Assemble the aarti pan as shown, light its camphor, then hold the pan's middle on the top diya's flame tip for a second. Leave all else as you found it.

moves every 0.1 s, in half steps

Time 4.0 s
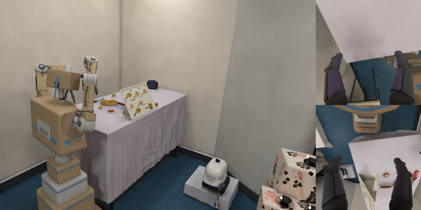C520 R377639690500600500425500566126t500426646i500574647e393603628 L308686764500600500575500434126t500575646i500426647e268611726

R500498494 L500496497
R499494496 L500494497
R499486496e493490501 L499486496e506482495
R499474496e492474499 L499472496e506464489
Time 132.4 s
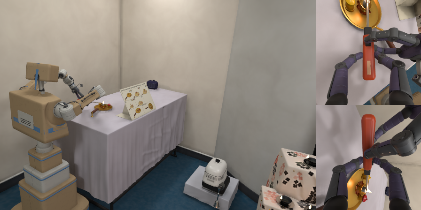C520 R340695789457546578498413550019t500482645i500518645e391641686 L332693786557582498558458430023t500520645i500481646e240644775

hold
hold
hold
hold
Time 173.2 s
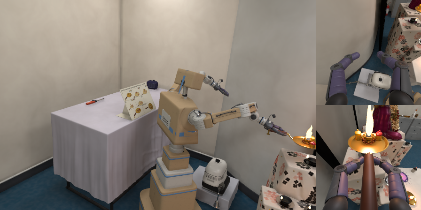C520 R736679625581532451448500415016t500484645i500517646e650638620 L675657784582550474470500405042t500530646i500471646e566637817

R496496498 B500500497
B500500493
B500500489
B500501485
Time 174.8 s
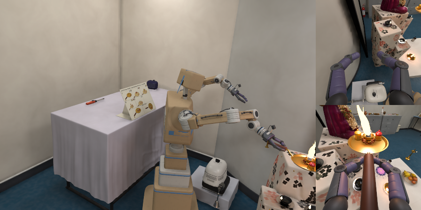C520 R705679568560532427422500437016t500484645i500517646e622638592 L701657738569550448440500420042t500530646i500471646e610637806

B501501439
B500502437
B500502435
B500502430
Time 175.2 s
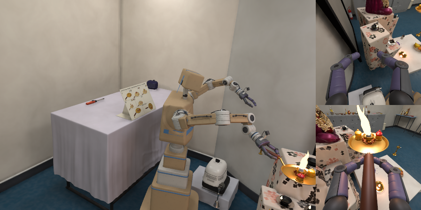C520 R677679540543532416411500455016t500484645i500517646e604638582 L709657707557550435424500435042t500530646i500471646e631637794

B500501429
B501501427
B501502423
B500502423
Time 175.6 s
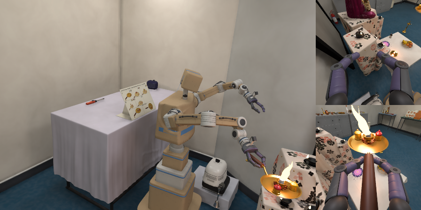C520 R643679517523532408403500475016t500484645i500517646e581638574 L711657673541550424412500453042t500530646i500471646e653637775

B500502420
B501502418
B501502418
B500502417
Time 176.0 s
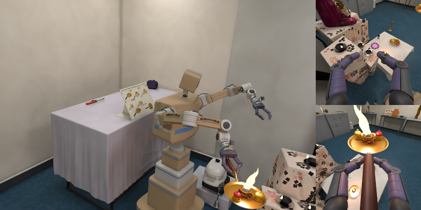C520 R606679502504532405400500496016t500484645i500517646e554638571 L704657641524550417404500472042t500530646i500471646e672637750

B500502414
B501502413
B501502411
B500502412
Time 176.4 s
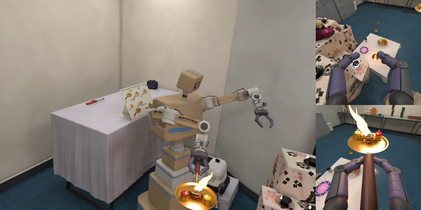C520 R551679496476532408403500525016t500484645i500517646e525638576 L685657600499550414400500501042t500530646i500471646e684637719

B500502410
B501502411
B501502408
B501502408
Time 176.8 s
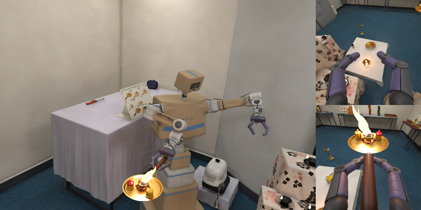C520 R502679504453532418413500549016t500484645i500517646e497638588 L659657569477550417404500527042t500530646i500471646e688637684

B500502408
B500502409
B501502409
B501502412
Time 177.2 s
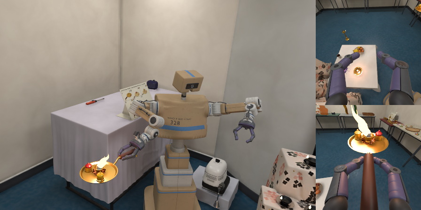C520 R461679522435532431427500568016t500484645i500517646e473638607 L628657549458550424413500549042t500530646i500471646e683637649

B500502411
B500502410
B501502414
B501502413
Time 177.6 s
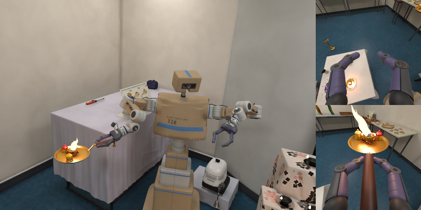C520 R418679557418532453450500587016t500484645i500517646e456638631 L586657534438550440431500572042t500530646i500471646e670637617

B500502415
B500502418
B501502417
B501501420
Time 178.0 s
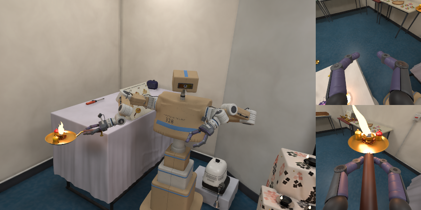C520 R390679594409532474472500596016t500484645i500517646e446638658 L548657531425550457450500587042t500530646i500471646e649637591

B500501424
B500502425
B501502428
B501502428
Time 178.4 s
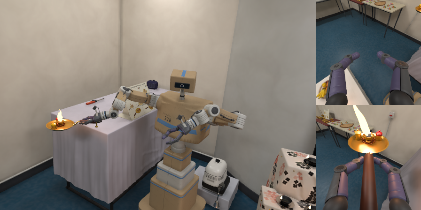C520 R375679632406532494494500600016t500484645i500517646e442638683 L515657537418550474470500595042t500530646i500471646e626637573

B500501431
B500501434
B500502438
B500502440
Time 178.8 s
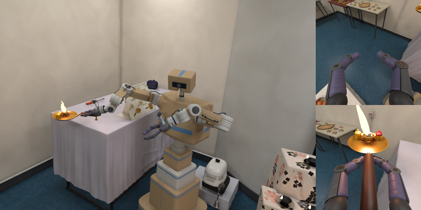C520 R368679668406532512513500599016t500484645i500517646e444638705 L487657547414550490489500599042t500530646i500471646e603637562

B500501442
B501501446
B501501449
B500501452
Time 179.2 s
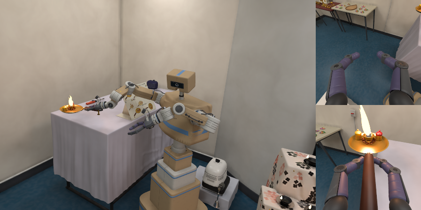C520 R367679698409532527529500596016t500484645i500517646e449638723 L466657560414550504505500600042t500530646i500471646e582637556

B500501456
B500501459
B500501463
B500501467
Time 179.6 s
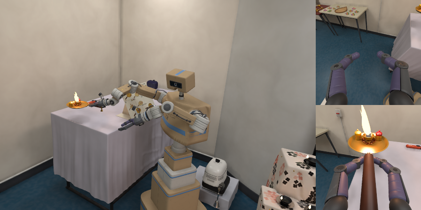C520 R370679720413532537540500592016t500484645i500517646e454638736 L452657571415550514516500599042t500530646i500471646e566637554

B500501470
B500501474
B500500478
B500500481
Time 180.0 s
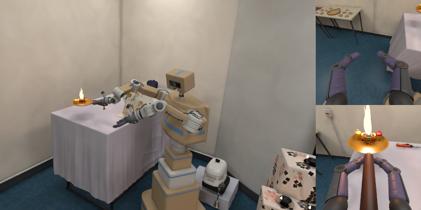C520 R373679734416532544546500589016t500484645i500517646e458638744 L444657579416550520523500597042t500530646i500471646e556637553

B500500485
B500501489
B500500493
hold
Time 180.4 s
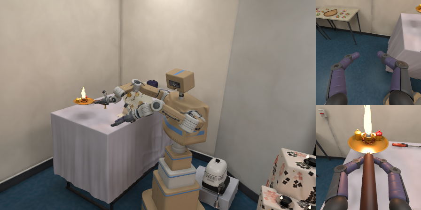C520 R375679739417532546549500587016t500484645i500517646e461638747 L441657582417550523526500597042t500530646i500471646e551637554

hold
hold
hold
R504510499501504504500e501506480
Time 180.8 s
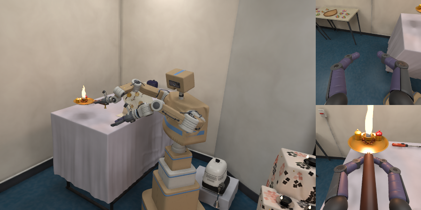C520 R375679739418532546549500587016t500484645i500517646e461638747 L441657583417550523526500597042t500530646i500471646e551637554

R503526500501508504500e498516464
R502542499503512503500e496534456
R503554497503514503500e494548447
R505562496503514503500
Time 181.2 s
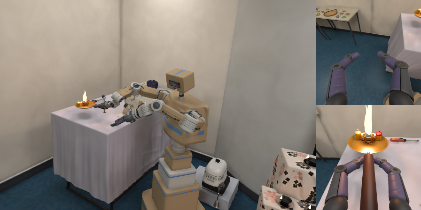C520 R375688739421532552555500583016t500484645i500517646e459643739 L441657582417550523526500597042t500530646i500471646e551637554

R506558495501514504500
R506550495501512504500
R505542496503510503500
R504530499
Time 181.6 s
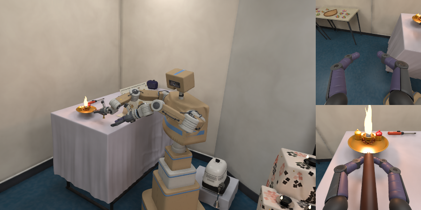C520 R375701737427532560563500577016t500484645i500517646e460654730 L441657582417550523526500597042t500530646i500471646e551637554

R506520500
R505514503
R505512503
R503508503
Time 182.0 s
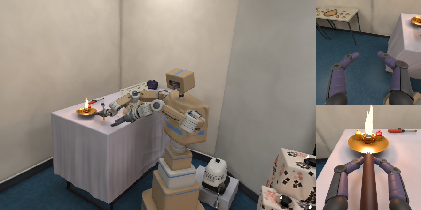C520 R375705737427532560563500577016t500484645i500517646e460657729 L441657582417550523526500597042t500530646i500471646e551637553

R503502503
R504498502
hold
hold
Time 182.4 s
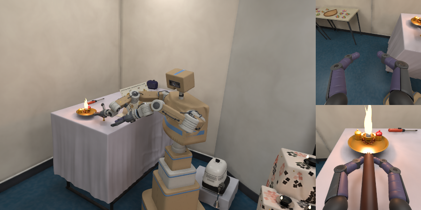C520 R375706737427532560563500577016t500484645i500517646e460658728 L441657582417550523526500597042t500530646i500471646e551637554

hold
hold
hold
R505494503
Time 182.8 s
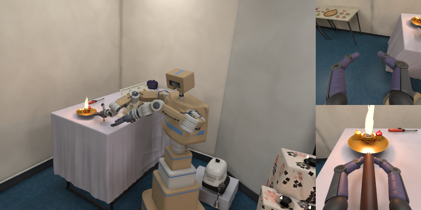C520 R375706737427532560563500578016t500484645i500517646e460658729 L441657582417550523526500597042t500530646i500471646e551637554

hold
hold
hold
R505500503501500502500
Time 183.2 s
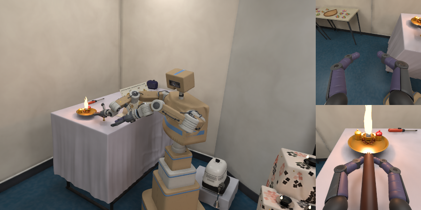C520 R375706738427532560563500578016t500484645i500517646e460658729 L441657582417550523526500597042t500530646i500471646e551637554

R505506503
R504510505501500502500
R503512503501500502500
R504512502
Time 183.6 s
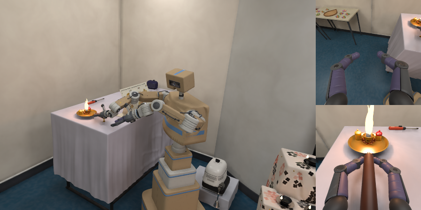C520 R375709738427534560563500577016t500484645i500517646e459659729 L441657582417550523526500597042t500530646i500471646e551637554

R506514500498500501500
R504510502
R504508502501500502500
hold
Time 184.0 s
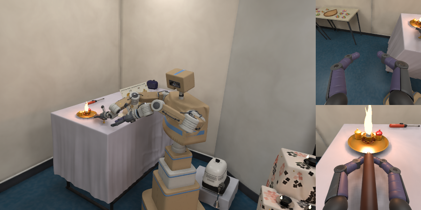C520 R375712738427534560563500577016t500484645i500517646e460661728 L441657582417550523526500597042t500530646i500471646e551637554

R504500502
hold
hold
R504496502503500503500
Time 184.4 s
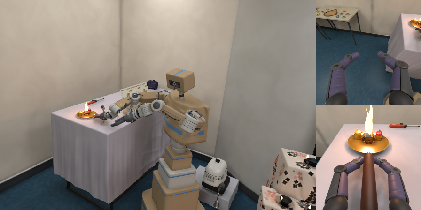C520 R375712738427534559563500577016t500484645i500517646e460661728 L441657582417550523526500597042t500530646i500471646e551637554

hold
hold
hold
R503498503500500500500t500516493i500474487
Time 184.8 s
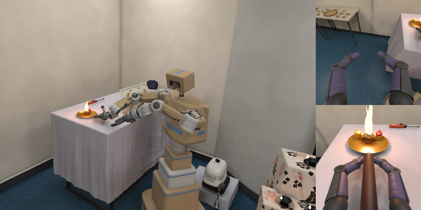C520 R375712738427534560563500577016t500484645i500517646e460661728 L441657582417550523526500597042t500530646i500471646e551637554

Rt500503499i500495499
Rt500498500i500501500
Rt500496500i500503500
Rt500492500i500507500
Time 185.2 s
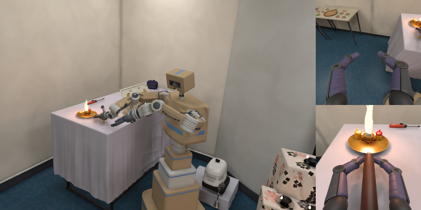C520 R375712737427534559563500577023t500481645i500520646e460661728 L441657582417550523526500597042t500530646i500471646e551637554

Rt500483500i500517500
Rt500486500i500514500
Rt500492500i500508500
hold
